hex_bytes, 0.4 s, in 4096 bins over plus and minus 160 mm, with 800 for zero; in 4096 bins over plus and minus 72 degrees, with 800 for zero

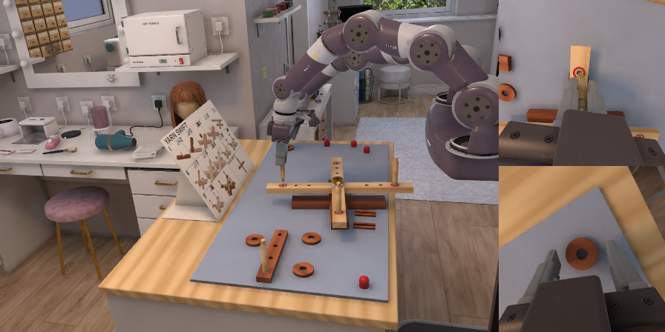R 99 653 1751, -30 93 22, 58 -1 81, 66. L 50 541 1277, -13 99 3, 27 0 96, 14. Base. Camera 703, -3 40 92, 100 8 0

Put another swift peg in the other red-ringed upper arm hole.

8008008008008008004D37DE7EE934800800800FFF800800800
